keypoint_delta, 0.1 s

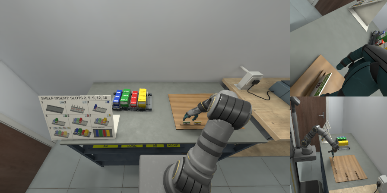R 299 607 367, 0 100 0, -100 0 -1, 34, tips 13 7 105, 13 71 105, 5 36 62. Base. Head 0 46. Camera 683, 0 72 70, 100 0 0

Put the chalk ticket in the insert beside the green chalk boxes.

R499502501504500498495500498t500499500i500501500m500500500 B500500500
